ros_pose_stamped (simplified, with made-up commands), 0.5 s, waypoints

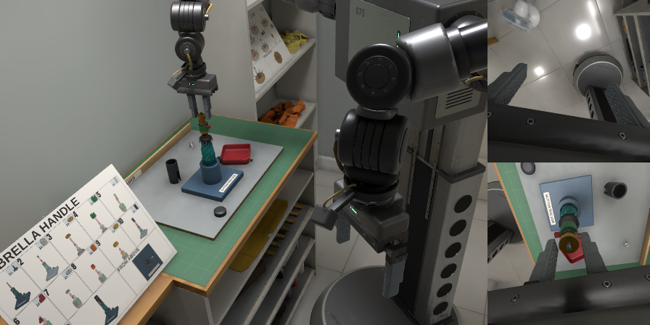R 477 -344 270, 0 0 -100, 71 -71 0, 33. L 453 442 382, 0 0 -100, 0 -100 0, 110. Base. Camera 757 845 902, -26 -79 -56, -92 37 -10
right_pose: {position: {x: 0.4765, y: -0.3443, z: 0.2703}, orientation: {x: -0.924, y: -0.382, z: -0.001, w: 0.000}}
right_gripper: {position: 0.0327}
left_pose: {position: {x: 0.4532, y: 0.4417, z: 0.3817}, orientation: {x: 1.000, y: 0.000, z: 0.000, w: 0.000}}
left_gripper: {position: 0.1100}
base: {forward: 0.0000, left: 0.0000, turn_left: 0.000}

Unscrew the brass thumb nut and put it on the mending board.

right_pose: {position: {x: 0.4767, y: -0.3458, z: 0.2701}, orientation: {x: -0.997, y: 0.078, z: -0.002, w: 0.000}}
left_pose: {position: {x: 0.4534, y: 0.4414, z: 0.3819}, orientation: {x: 1.000, y: 0.000, z: 0.000, w: 0.000}}
